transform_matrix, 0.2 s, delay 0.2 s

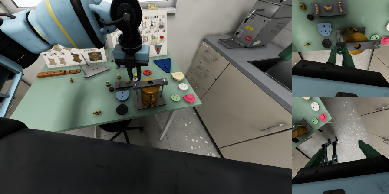R 395 -309 1233, 0 0 -100, 0 -100 0, 110. L 464 96 1062, 1 -1 -100, 4 -100 1, 21. Base. Head 8 54. Camera 170 10 1338, 58 8 -81, 14 -99 0
right matrix: 1.000 0.000 0.001 0.395 0.000 -1.000 0.002 -0.309 0.001 -0.002 -1.000 1.233; gripper: 0.110
left matrix: 0.999 0.039 0.008 0.464 0.039 -0.999 -0.007 0.096 0.008 0.008 -1.000 1.062; gripper: 0.021
base: 0.000 0.000 0.000
head: 0.141 0.941

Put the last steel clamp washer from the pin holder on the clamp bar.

right matrix: 1.000 0.000 0.001 0.395 0.000 -1.000 0.002 -0.308 0.001 -0.002 -1.000 1.233
left matrix: 0.999 0.039 0.007 0.460 0.038 -0.999 0.001 0.097 0.007 -0.001 -1.000 1.058; gripper: 0.012
head: 0.138 0.940
